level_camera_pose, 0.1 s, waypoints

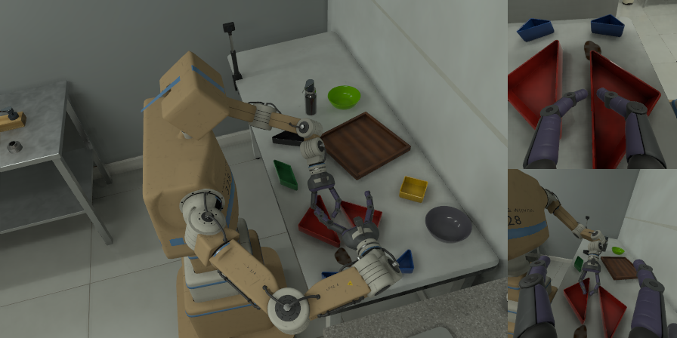R 136 985 758, -26 7 96, 95 -13 27, 126, tips 0 -74 146, 0 74 147. L 117 1246 919, 16 64 -75, -98 0 -21, 13, tips 0 15 146, 0 -15 146. Base. Camera 1290, -8 73 68, 99 11 0
R534746439474507596595487527126t500500500i500500500 L529811480516564425402500479013t500500500i500500500 B500500500

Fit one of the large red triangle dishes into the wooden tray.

R534746440474507596595486527126 L529815480516564425402500479013
